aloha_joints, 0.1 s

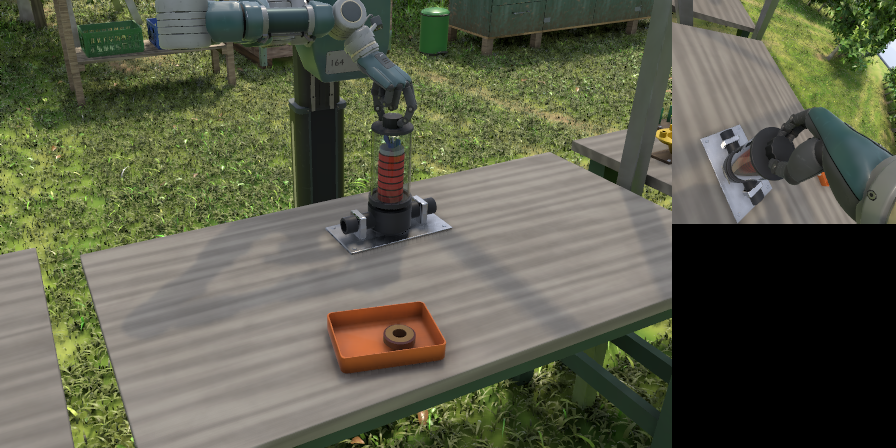R joints 105 47 -95 139 -110 66 -118, 388 -9 268, 0 1 -100, 80 60 0, 34, tips 19 23 124, 24 72 125, 6 71 125, -10 43 56, -22 41 51. Torso joints 675. Base. Camera 1605 -613 738, -82 32 -47, 37 93 -1
[1.839, 0.828, -1.650, 2.431, -1.926, 1.156, -2.060, 0.35, 0.019, 0.023, 0.124, 0.024, 0.072, 0.125, 0.006, 0.071, 0.125, -0.010, 0.043, 0.056, -0.022, 0.041, 0.051, 0.675, 0.000, 0.000, 0.000]

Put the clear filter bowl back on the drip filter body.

[1.850, 0.766, -1.650, 2.456, -1.984, 1.287, -1.812, 0.20, 0.016, 0.051, 0.115, 0.022, 0.057, 0.121, 0.006, 0.057, 0.120, -0.010, 0.044, 0.055, -0.021, 0.041, 0.051, 0.675, 0.000, 0.000, 0.000]
